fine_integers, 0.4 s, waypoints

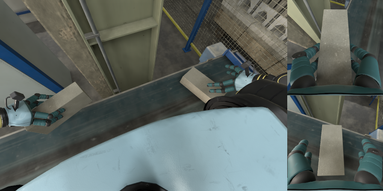R 248 -474 479, 69 20 -69, 35 -94 7, 112, tips 18 -72 127, 19 72 128, -19 72 128, -19 -72 128. L 381 244 511, 24 -63 -74, -93 -36 0, 58, tips 18 36 131, 19 -38 131, -19 -38 131, -19 36 131. Base. Head -23 66. Camera 109 -20 961, 37 -16 -91, -39 -92 0
24805,-47355,47903,-27738,-5383,-11938,11170,1805,-7210,12749,1857,7166,12792,-1857,7192,12752,-1857,-7195,12750,38116,24362,51103,21437,-14653,8287,5822,1834,3645,13062,1857,-3797,13107,-1857,-3808,13099,-1857,3640,13122,0,0,0,-3990,11511

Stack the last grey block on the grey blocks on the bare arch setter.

24555,-46388,44163,-27814,-5248,-11921,11170,1813,-7239,12701,1857,7212,12738,-1857,7215,12742,-1857,-7217,12741,38035,24419,51892,21402,-14637,8363,4325,1872,1057,12408,1857,232,11820,-1857,223,11813,-1857,-254,11818,2,-38,0,-3971,11511
